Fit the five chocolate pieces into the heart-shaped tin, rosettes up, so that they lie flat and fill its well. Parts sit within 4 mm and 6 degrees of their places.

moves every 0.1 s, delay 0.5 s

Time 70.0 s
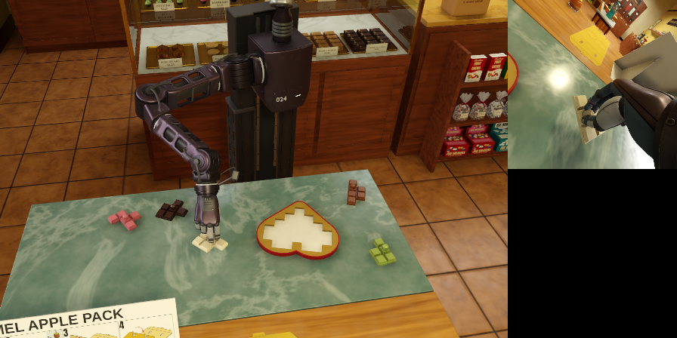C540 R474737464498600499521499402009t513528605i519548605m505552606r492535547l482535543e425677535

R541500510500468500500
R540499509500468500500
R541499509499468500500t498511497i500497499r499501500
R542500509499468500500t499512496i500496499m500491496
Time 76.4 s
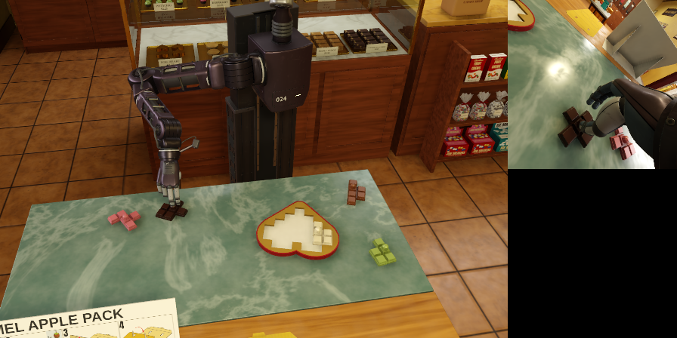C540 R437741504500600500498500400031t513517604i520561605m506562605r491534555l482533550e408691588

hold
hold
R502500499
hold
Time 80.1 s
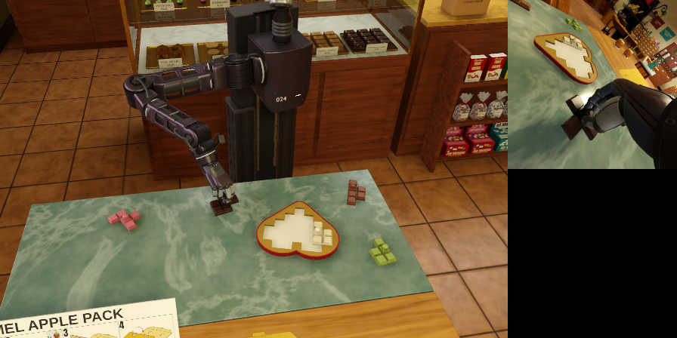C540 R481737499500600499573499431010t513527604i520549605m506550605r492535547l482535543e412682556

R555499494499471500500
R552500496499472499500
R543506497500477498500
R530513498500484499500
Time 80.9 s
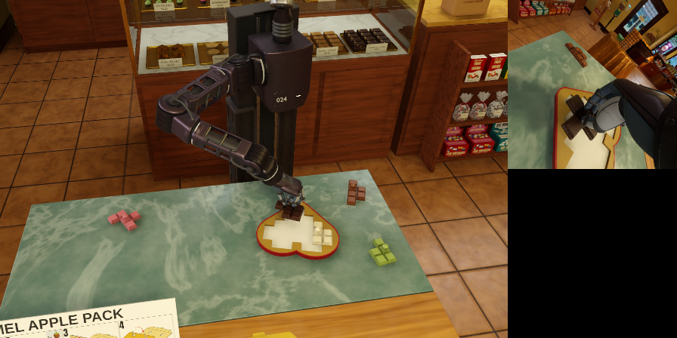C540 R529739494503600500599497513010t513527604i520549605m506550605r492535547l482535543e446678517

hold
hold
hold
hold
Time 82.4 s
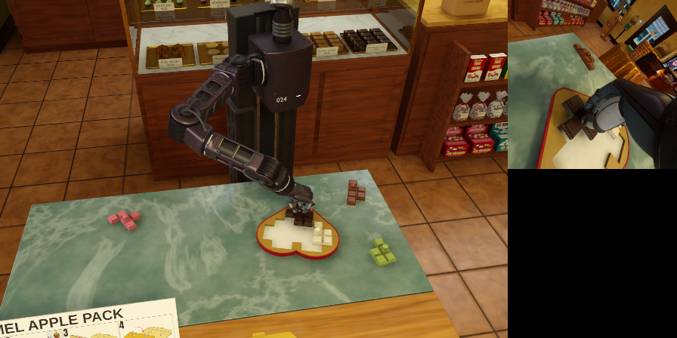C540 R531744494503600498598497519010t513527604i520549605m506550605r492535547l482535543e450681515

R501503501
R502502502
R501502503
R501502502e502499499
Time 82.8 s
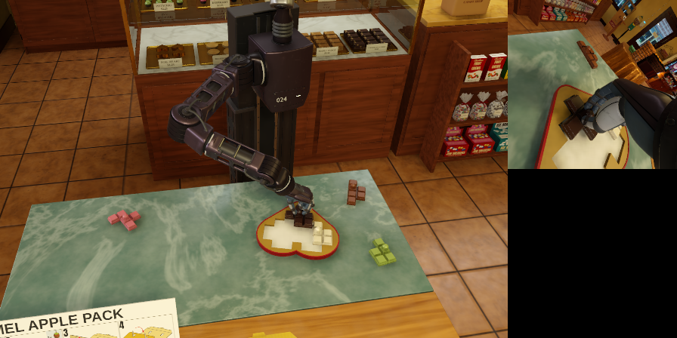C540 R530746494502600494598500521010t513527604i520549605m506551605r492536547l482535543e450681515

Re502498499
hold
hold
Rt500505499i500498500m500497499
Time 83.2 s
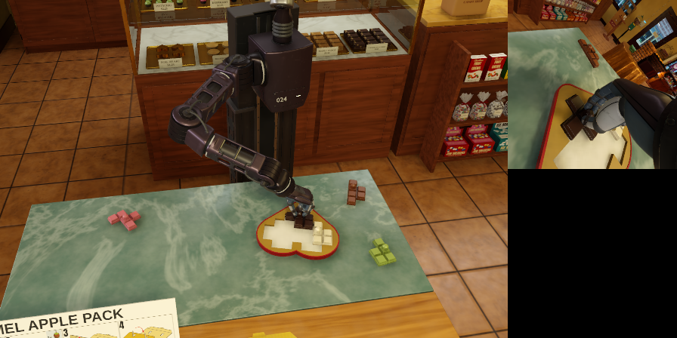C540 R531747495502600494598499521010t513527604i520549605m506551605r492536547l482535543e451682515

R500499501t500499500i500499500m500499500
Rt500498500i500502500m500502500
R500498501t500496500i500505500m500504500
R501490501t500492500i501512500m500510500r500500501l500500501
R502482501500501500500t500493500i500510500m500509500r500497503l501498502
R507480497500504500500t500496500r500498505l500499504
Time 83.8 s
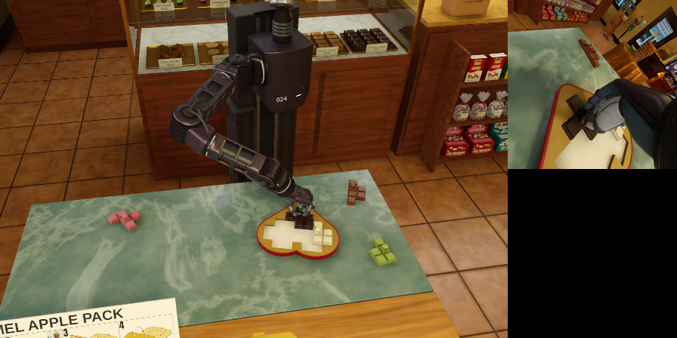C540 R531748495502600494598499521011t513526604i520549605m506551605r492536547l482535543e451681515

R516482493501508500500m500502500r500499503l500499503
R530489485501516501500r500500502
R542496478501523501500r500501503l500500501e538484486
R550499474501527500500l500500501
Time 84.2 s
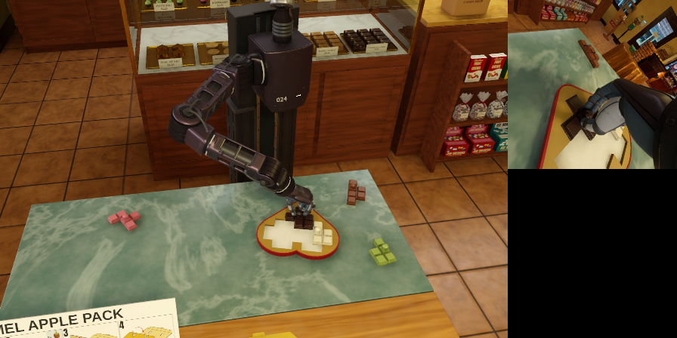C540 R531745495502600494598499520025t513520604i521557605m506558605r492536547l482535543e450680515

R552499473501529500500r500500503l501500501
R553499473501530499500l501500501
R552500473500530499500l500500501
R553500472500530499500l500500501
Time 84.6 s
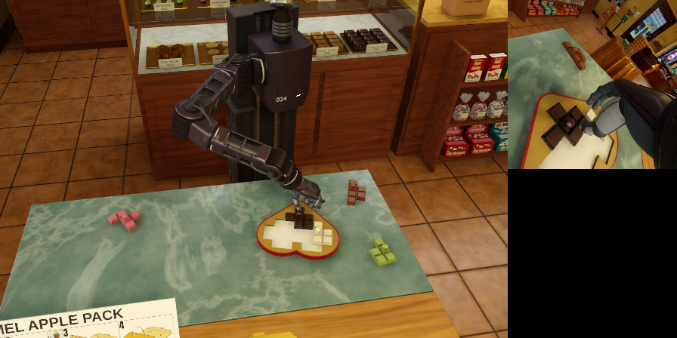C540 R540739490500600496600500502031t513517604i520561605m506561605r492534552l482533547e461674511

R552500472500529499500l500500501e565504507
R548502475500527499500l500500501
R541504479500523499500l500500501
R527508487500515500500
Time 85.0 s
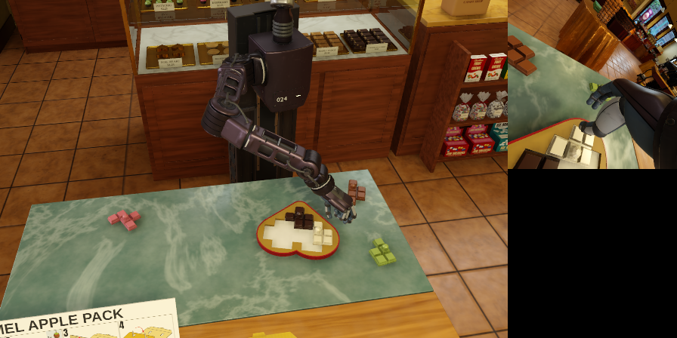C540 R565739477499600499590501456031t513517604i520561605m506561605r492534555l482533548e485671507

R514511494499508500500
R505508498
hold
hold
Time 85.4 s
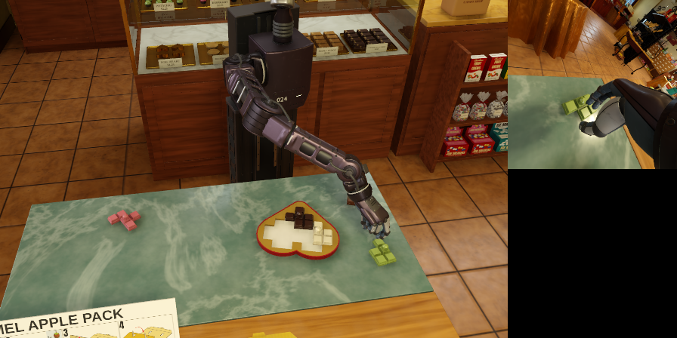C540 R583740467500600501569501428031t513518604i520561605m506561605r492534555l482533549e511676511

hold
R500508501t500504500i500495500m500495500
R499516501
R500515501t500504500i500495500m500495500
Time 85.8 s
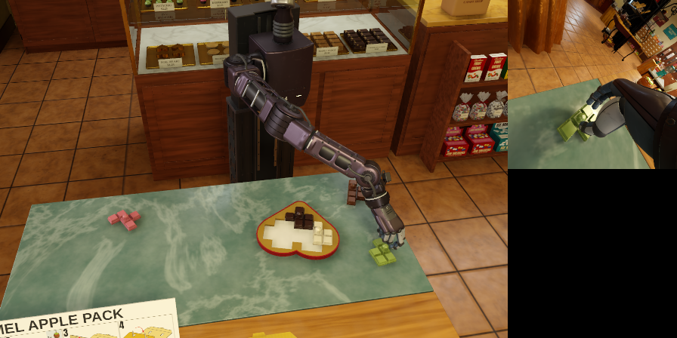C540 R588743464500600500561500421031t513518604i520561605m506561605r492534555l482533550e518680514

R500509501t500504500i500495500m500495500
R500504502i500495500m500495500
Rt500503500i500495500m500495500
Rt500503500i500495500m500495500
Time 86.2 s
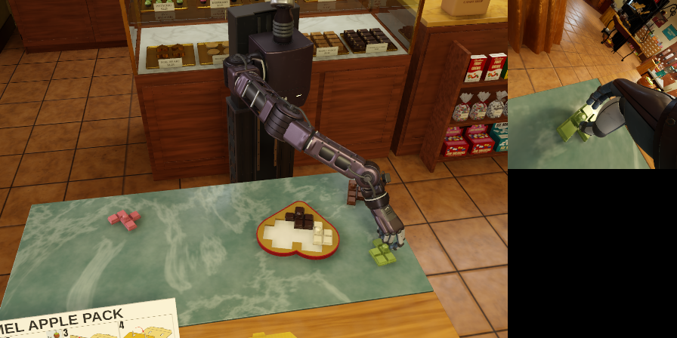C540 R588746464500600500561500421027t513519604i520559605m506559605r492534555l482533550e518682514

Rt500504500i500495500m500495500
Rt500501500i500499500m500499500
Rt500506499i499498499m499498499
Rt501510497i499497498m499496497r500500498l500500498
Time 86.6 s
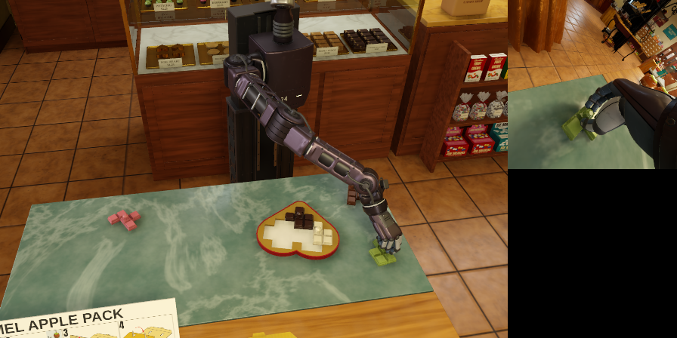C540 R588749464500600500561500421015t513524604i520552605m506552605r492534555l482533550e518684514

Rt501512496i499496498m499494497l501500498
Rm500494497r500500497
Rt500511497i499494499m500493498l501501498
R500498501m500493497r500500498l500500498
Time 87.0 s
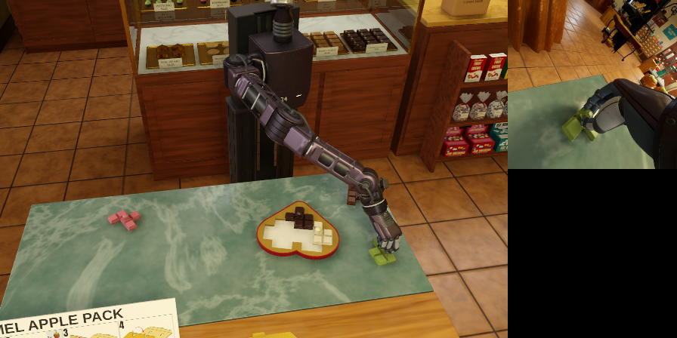C540 R588749464500600500561500421013t513524605i520549605m505550606r492534555l482533550e518684514

R500489501r500500498l500500498
R498479501
R489472503500495500500r500500498l500500498
R477471505499490500500e465471488
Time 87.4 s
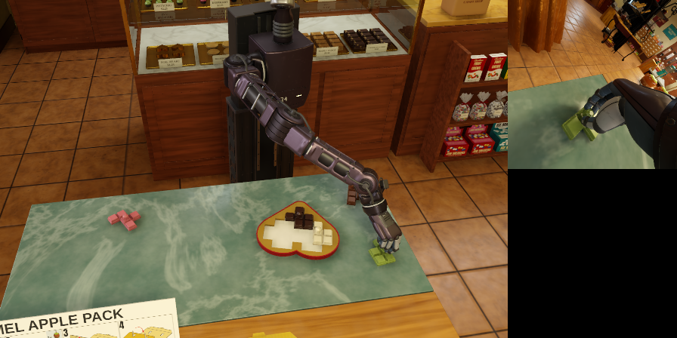C540 R588749464500600500561500421010t513526604i520549605m505550605r492534552l483533548e518684514

R462480508499483500500r500500498l500501498e450475486
R449491510500478501500
R442498511500475500500
R441499512499473500500r499501499l500501499
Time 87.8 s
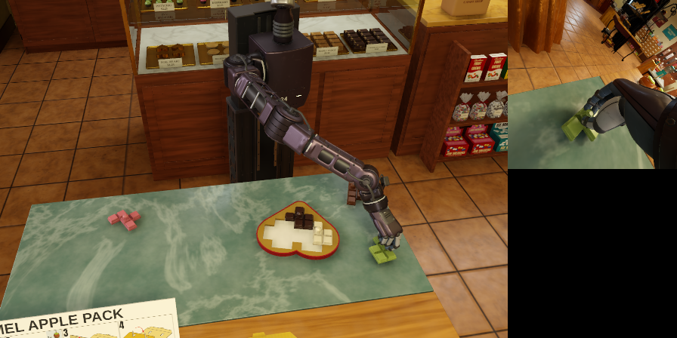C540 R586742464500600500563500422010t513526604i520548605m505550605r492534550l482533545e514678512

R441500512499473500500
R441500512500473500500
R441500512500473500500
R441500512500473500500r500501499e452514514
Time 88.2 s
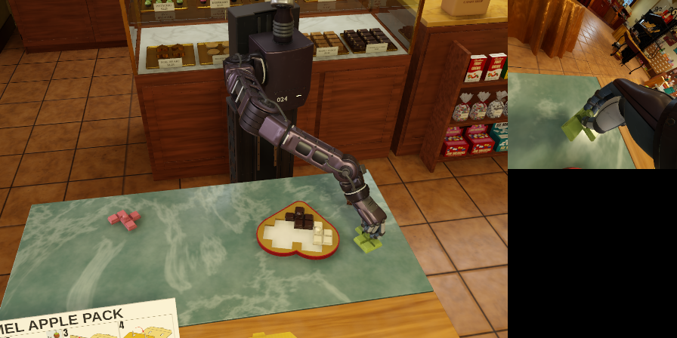C540 R566737467500600498583499444010t513526604i520548605m505550605r492534548l482534543e489672507

R442500511500474500500e460511515
R445501511500475500500e465510516
R456508509500480500500e475510513
R470514506500486500500e487509507
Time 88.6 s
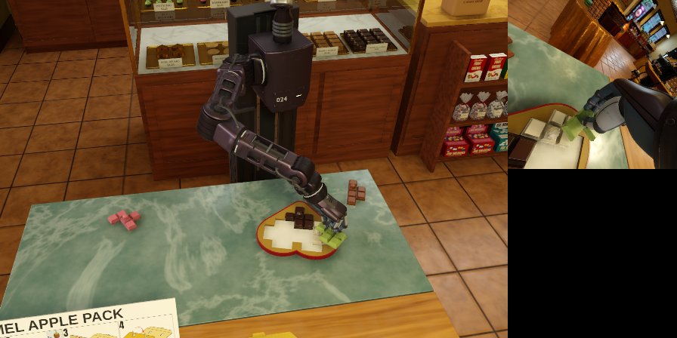C540 R541736472501600497598498480010t513526604i520548605m505550605r491535547l482535543e463678510

R484516503500492500500
R495515502
R500509501
hold
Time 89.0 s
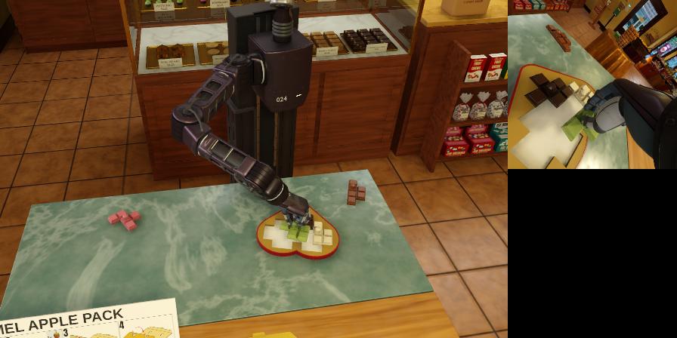C540 R518738476503600497599498515010t513526604i520548605m505550605r491535547l482535542e448682516

hold
hold
R500500501501501501500
R500501502502502502500
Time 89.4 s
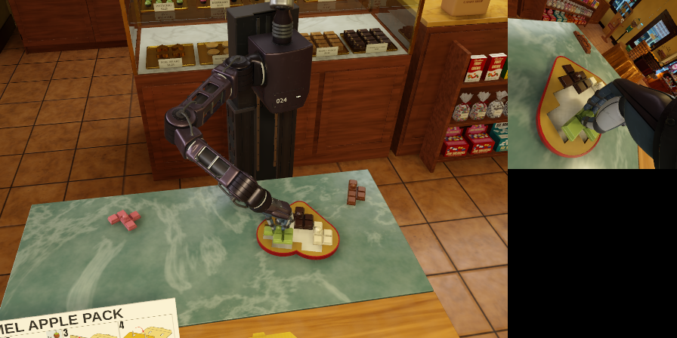C540 R514744476503600497598497522010t513526604i520548605m505550605r492535547l482535542e447685517

R500502502502502502500
R501503501
R501504501
R501504501
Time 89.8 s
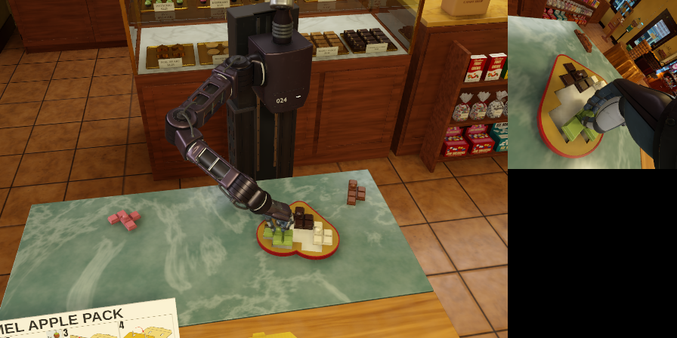C540 R514744476503600498598498521010t513526604i520548605m505550605r492535547l482535542e447685516

R500504501
R500503500
R500502500
R500501501
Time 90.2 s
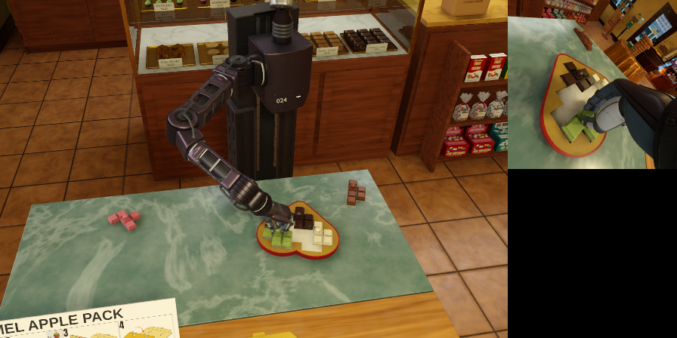C540 R514746476501600500598499519010t513526604i520548605m505550605r492535547l482535542e448686516

R500500501
R500500501
hold
hold
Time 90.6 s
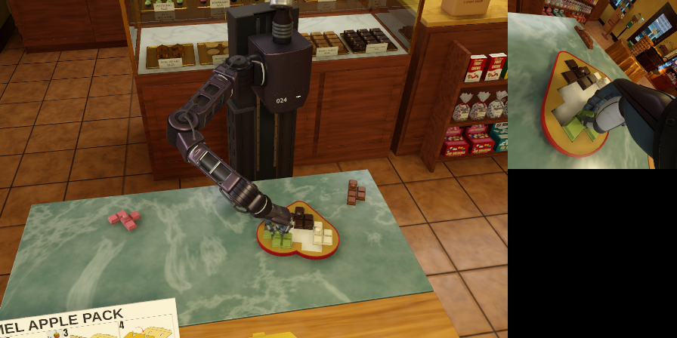C540 R514747476501600500598499519010t513526604i520548605m505550605r492535547l482535542e448686516

Rt500506498i499498499m500497499
R501499501t501500500i500499500m500499500
Rt500498500i500502500m500502500
R501497501t500496500i500504500m500504500
R500490501t500491500i501514500m500512500r500500501l500500501
R499482501500501500500i500512500m500510500r500499505l500498504
R494480503500504500500t500496500r500499504l500499503
R486481504500509500500i499502500l501499505
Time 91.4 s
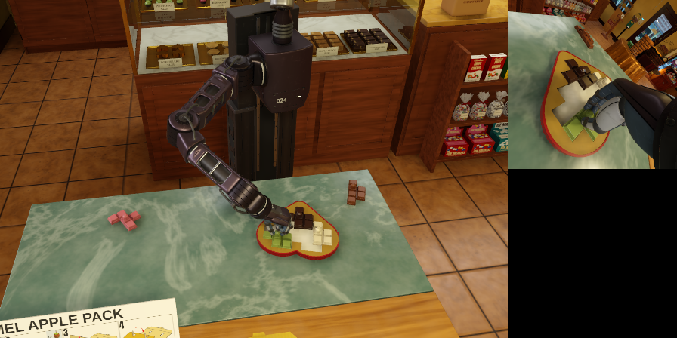C540 R514748476501600499598499519013t513524604i520549606m505550606r492535547l482535542e448687516

R472489506500517500500t500501500r500498503
R460496508500525500500l500499503e460493530
R453499509500529500500r500499502l500499502e457494537
R450499509500531500500r500500501l500500501e460496540
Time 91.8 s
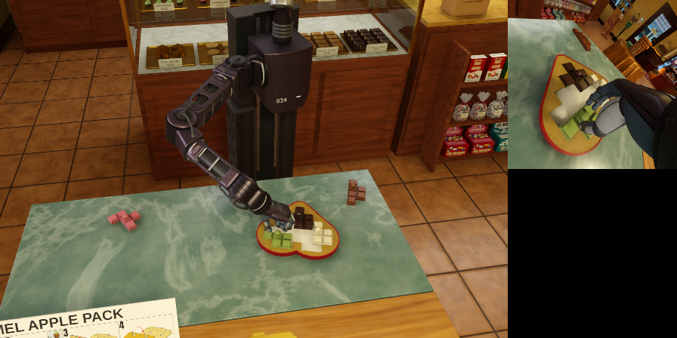C540 R512741476501600499599499515032t513516604i520561605m505561606r492534551l482534546e446684517

R450500509500532500500r500501501e464499542
R450500510500532500500
R449500509501532500500r500501501
R450499509501532500500
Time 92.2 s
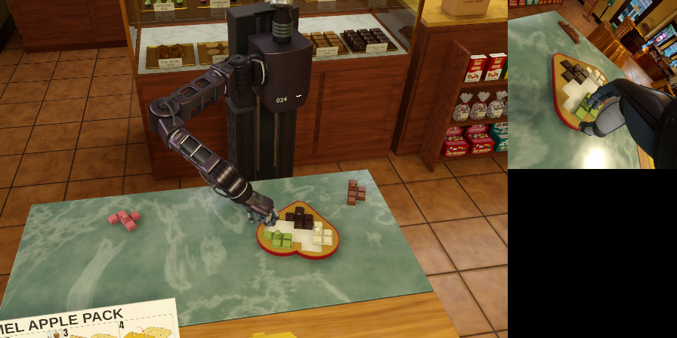C540 R494739479501600499597499478032t513517604i520561606m505562606r492533553l482533549e431681529

R450499509500532500500r500500501
R450500509500532500500
R449500508501532500500e490502535
R450500508501532501500e492503531
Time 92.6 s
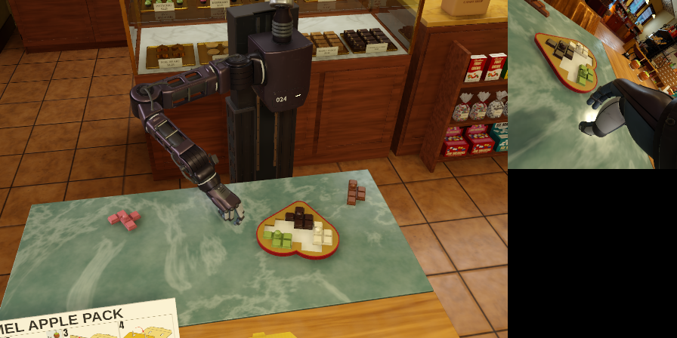C540 R471739483501600499576499435032t513517604i520561606m505562606r492534555l482533550e417681547

R450500508501532501500e494503528
R450500508500532500500e496502524
R450500508500532500500e497503522
R450500508500532500500e498503518
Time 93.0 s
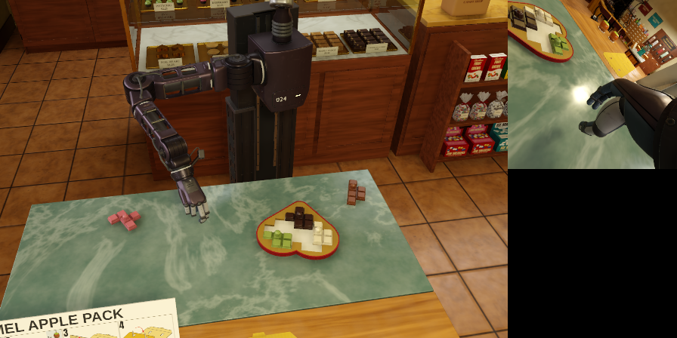C540 R449739486501600499537499407032t513517604i520561606m505562606r492533555l482533550e410681564

R450500508501532500500e499504513
R451500508501531501500
R456502507500528501500
R462504506500524501500
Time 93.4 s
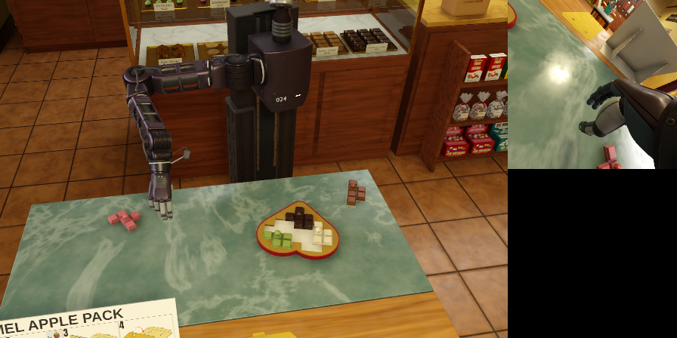C540 R430739489500600499496499400032t513517604i520561606m505562606r492533555l482533550e408682575

R475508504500516500500
R489510502500508500500
R496507500
R500502499500501501500
